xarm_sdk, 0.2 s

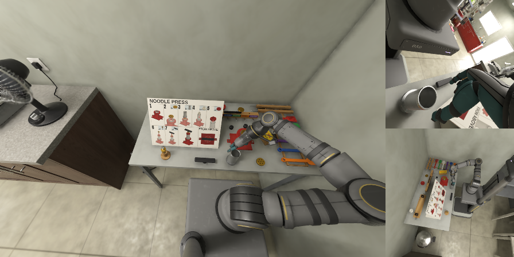R 328 -40 147, 14 5 -99, -44 90 -2, 48, tips 12 -2 104, 13 81 105, 5 36 62. Base. Head 3 54. Camera 12 162 736, 59 3 -81, 5 -100 0
arm.set_servo_cartesian([327.5, -40.5, 147.5, -179.1, 8.3, -153.6])
arm.set_gripper_position(508)
arm.move_thumb(12.4, -2.4, 104.1)
arm.move_index(12.9, 80.5, 105.1)
arm.move_middle(5.2, 36.3, 62.3)
base.move(0.0, 0.0, 0.0)
head.move(2.9, 54.1)

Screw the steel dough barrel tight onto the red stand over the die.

arm.set_servo_cartesian([320.6, -53.4, 149.0, -180.1, 0.6, -153.7])
arm.set_gripper_position(505)
arm.move_thumb(12.5, -2.4, 104.2)
arm.move_index(12.9, 80.8, 105.1)
arm.move_middle(5.2, 36.3, 62.4)
base.move(0.0, 0.1, 0.0)
head.move(2.8, 54.0)
